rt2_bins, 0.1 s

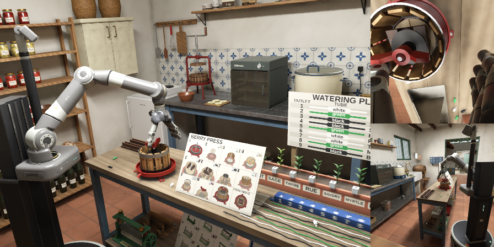R 600 310 190, 1 1 -100, 61 79 1, 152, tips 0 -91 177, 30 90 178, 0 90 178, -30 91 178. Base. Camera 1147 -1282 799, -24 92 -30, 97 23 -8

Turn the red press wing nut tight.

0 120 137 128 128 128 128 0 128 127 128 128 128 128 128 128 128 128 128 128 128 128 128
